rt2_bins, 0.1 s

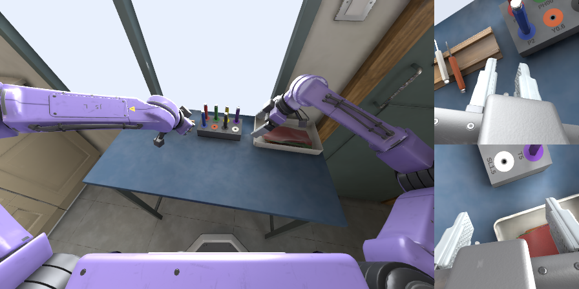R 545 -163 109, 23 44 -87, 94 -32 9, 93. L 541 114 123, 65 -14 -75, -60 -70 -39, 26. Base. Head 0 52. Camera 125 0 517, 62 0 -79, 0 -100 0

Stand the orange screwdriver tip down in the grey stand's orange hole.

0 128 128 128 128 128 128 4 129 131 127 136 125 119 185 128 128 128 128 128
